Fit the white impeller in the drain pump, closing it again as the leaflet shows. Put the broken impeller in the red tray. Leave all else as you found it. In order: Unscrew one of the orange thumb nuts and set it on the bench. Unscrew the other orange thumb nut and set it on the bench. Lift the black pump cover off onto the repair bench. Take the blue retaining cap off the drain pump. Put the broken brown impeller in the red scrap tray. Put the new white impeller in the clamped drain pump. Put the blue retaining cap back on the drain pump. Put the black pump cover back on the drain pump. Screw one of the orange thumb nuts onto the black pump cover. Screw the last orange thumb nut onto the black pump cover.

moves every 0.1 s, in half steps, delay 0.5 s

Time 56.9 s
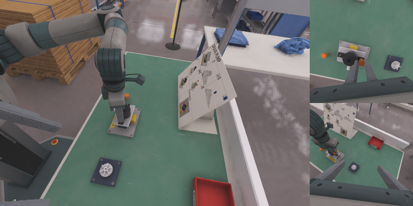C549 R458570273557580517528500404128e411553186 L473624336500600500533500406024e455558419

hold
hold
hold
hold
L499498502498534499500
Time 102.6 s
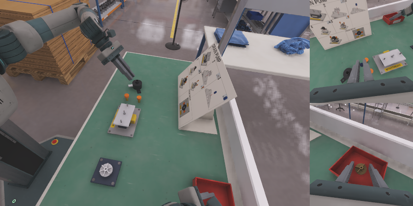C549 R564644262571568519525500403058e436599222 L480614390563574478467500406013e398575480

R398438528498488503508
R372464532498488503500e453494412
R360484539498488503500e447502414
R354494540500488504500
R353498542500488504500
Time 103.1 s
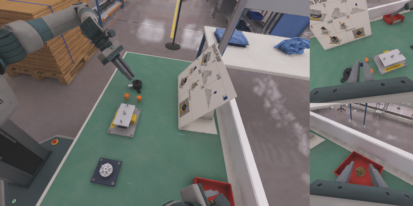C549 R563631263570569520528500404058e436593220 L480614390563574478467500406013e398575480

R354500540500488504500
R354500540501488503500
R354500540501488503500
R353498542501488503500e459506454
R353498542500486504500e466498463
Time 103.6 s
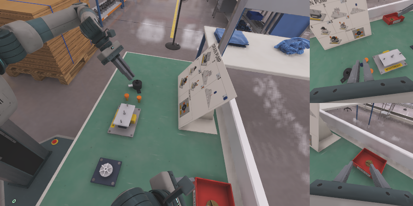C549 R540623269567570524535499406066e427591203 L480614390563574478467500406013e398575480

R353500542500486504500e468498466
R354500540500488504500e473502474
R354500540500488504500e478502478
R354502540501488503500e480504482
R369516537501488503500
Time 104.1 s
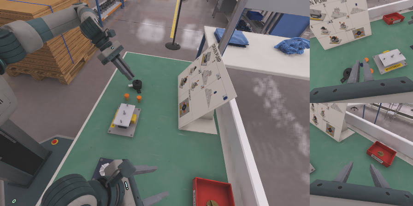C549 R511623278565570529542499409066e418593191 L480614390563574478467500406013e398575480

R394540530501488503500
R429554520501490503500
R460554510501492503500
R481540505
hold
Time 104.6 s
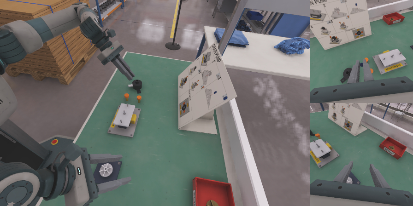C549 R482622286561572534550499413066e412593185 L480614390563574478467500406013e398575480

R497508501500498500500
hold
R498500499
hold
R498500499
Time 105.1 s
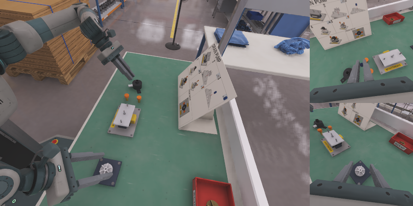C549 R467631290558572538555500416066e409600184 L480614390563574478467500406013e398575479

R499510497
R501524498
R501532498
R498532499
R498526499
R497522498e494508499
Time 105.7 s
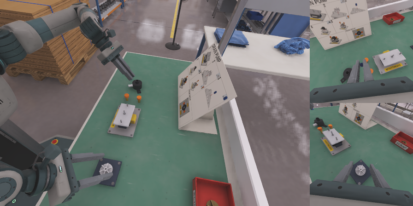C549 R467632290557572538556500417066e408600184 L480614390563574478467500406013e398575479

R498514499
hold
hold
hold
R498498499500500500475
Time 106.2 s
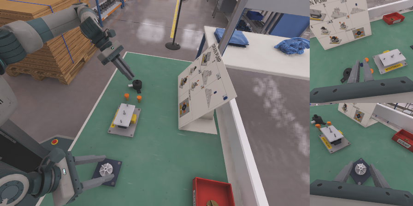C549 R468638290557572538556500417066e407604184 L480614390563574478467500406013e398575480

hold
hold
hold
hold
R498498499500500500496
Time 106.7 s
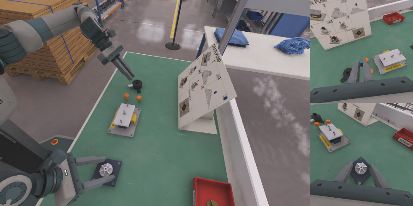C549 R468640290557572538556500417066e406605183 L480614390563574478467500406013e398575480

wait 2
R498488499
R497476498
R496452500500498500500
R498430503500494500500
R500408521499488502500
R502400545499482502500e546430524
R508416580499480502500e570442555
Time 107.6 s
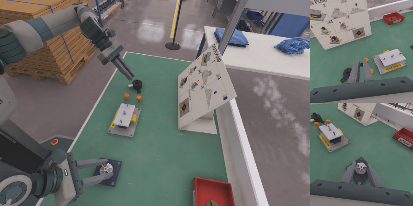C549 R468640290557573538556500417044e407604183 L480614390563574478467500406013e398575480

R514444611500480500500e583462581
R517468631500482500500e590480601
R519480639500482500500
R519484639501482498500
R518484640501482498500
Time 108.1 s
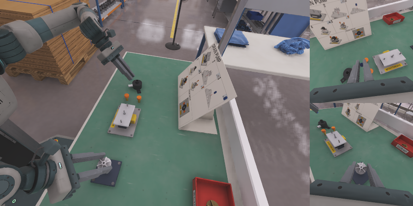C549 R468626293555573541560500420044e411596185 L480614390563574478467500406013e398575480

R518484640503482499500
R517486638503484499500e557490619
R517496626503484499500
R513510608502484497500
R509526571502486497500
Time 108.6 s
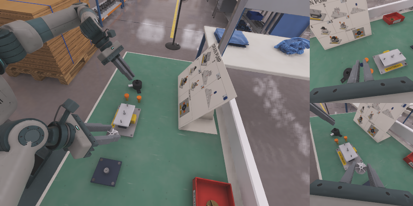C549 R472618318548574547570500429044e428590204 L480614390563574478467500406013e398575479

R503536536502490497500
R499534511
R497528501
hold
hold
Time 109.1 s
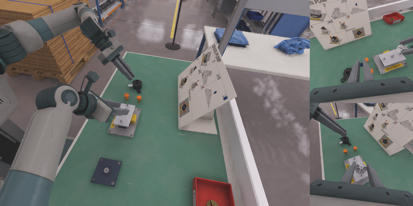C549 R475617345542573553578500438044e439589227 L480614390563574478467500406013e398575479

hold
hold
hold
R497500498
R497506498
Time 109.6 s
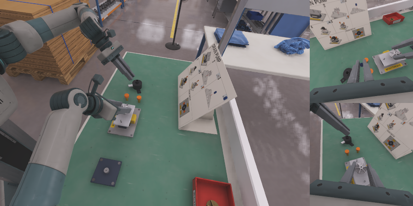C549 R476624350541572556581500441044e440594230 L480614390563574478467500406013e398575479

R497510498
R498512499
R498512499
R498512499
R497512498
R499512497
R499512497
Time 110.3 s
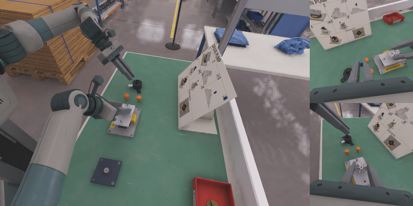C549 R476625350541572556581500441044e440595230 L480614390563574478467500406013e398575479

R498512499
R498512499
R498512499
R497510498
hold
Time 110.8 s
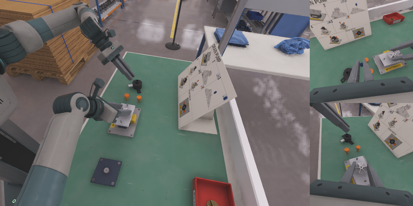C549 R476628350541572556581500441044e439597230 L480614390563574478467500406013e398575479

hold
hold
R498500499499498502514
hold
hold
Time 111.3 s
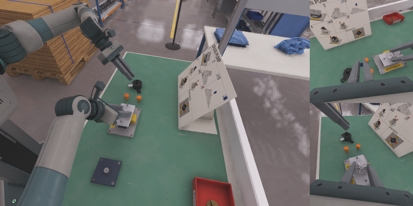C549 R476630350541572556581500441044e439599230 L480614390563574478467500406013e398575479

hold
R497486498
R497468496500502500500
R498440495500506500500e509458500
R500412488500512500500e512438507
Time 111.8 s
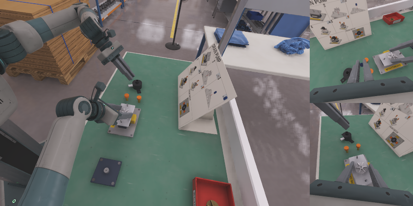C549 R476631350540573556581500442058e439599230 L480614390563574478467500406013e398575479

R502402464500518500500e507428488 L497496489500502500500
R505412425500522500500 L495496472500506500500
R506436387499524502540 L494496442500512500500
R509454361500524500540 L492496408502518501500
R506468353500524500540 L488498381502522501500
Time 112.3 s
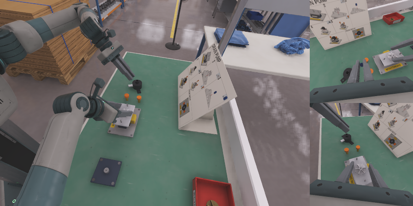C549 R476625349541573555580500440058e439596230 L480614390563574478467500406013e398575479

R507474351500524500519 L487498367502526501500e607490436
R507478351500524500500 L487498362500528500500
R507476351500524500500e431484393 L486498361498528499500
R507476351501524498500 L486508373498528499500
R507476351501524498500 L487526392498526499500
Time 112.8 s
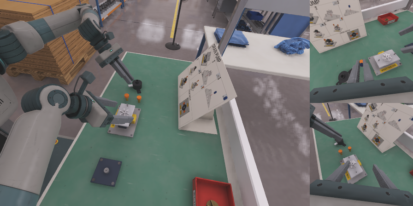C549 R478611331549573548570500429100e437585220 L480613381561574474460500408013e404575477

R505480359502522497500 L489542425498524499500
R505480372501520498500 L494546458498518499500
R503482396499516497500 L495540484498512499500
R502486426499512497500 L496530495
R501490453 L498518499
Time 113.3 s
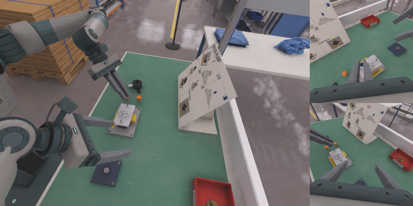C549 R480606301557572540557501418110e424583198 L478614354555575463444500417013e425572463

hold
L500502500
L497500501
hold
hold
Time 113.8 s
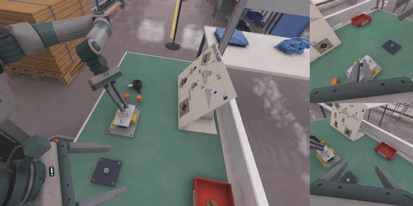C549 R481603279562571533547500412110e410582182 L477623346551574457436500424013e430578459

hold
hold
hold
R499500502
hold
hold
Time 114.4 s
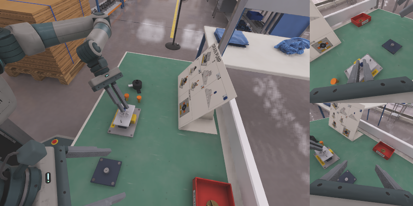C549 R481602277563571533546500411110e408582181 L477623346551574457436500424013e430578459

R498498499
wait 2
L497500501
L497506501
L497510501
L497512501
L498512499
L498512499
L498514499
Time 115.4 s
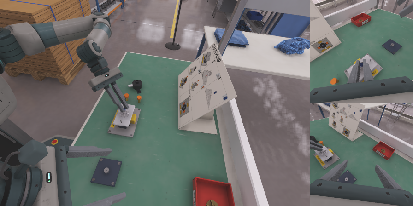C549 R481603277563571533546500411110e408582181 L477624346551574457436500424013e430578459

L497514501
L497516501
hold
L499512502
L499506502
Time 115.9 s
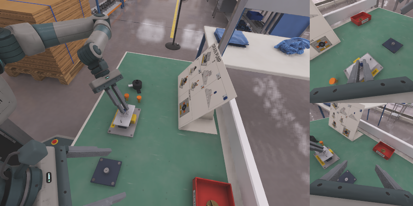C549 R481603277563571533546500411110e408582181 L477626347551574457436500424013e429580459

L497502501
L498496499
L498494499
hold
hold
hold
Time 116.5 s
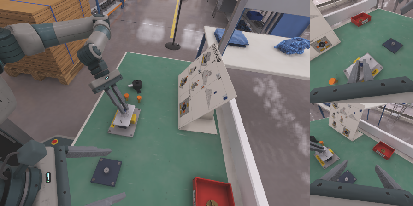C549 R481603277563571533546500411110e408582181 L477626347552573456435500424013e429581460

L497494501499500497517
hold
L497496501
L498500499500500500500
L500492500
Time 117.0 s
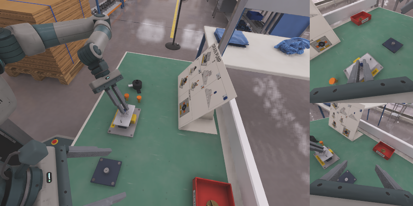C549 R482603277563571533546500411110e408582181 L477626347551574457436500424013e430580459

L498476499
L499460513500496500500
L503452536501490503500
L508458568501484503540e459474537
L514474599501480503540e433482554
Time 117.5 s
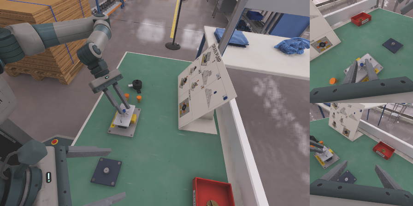C549 R481602277563571533546500411110e408582181 L477626347552574457436500424030e429580460

L517490622502478501540e412492568
L517500633502478501540e402500569
L518504636502478501540e398502564
L520504637500478500533e396502559
L520504637500478500500e398500551
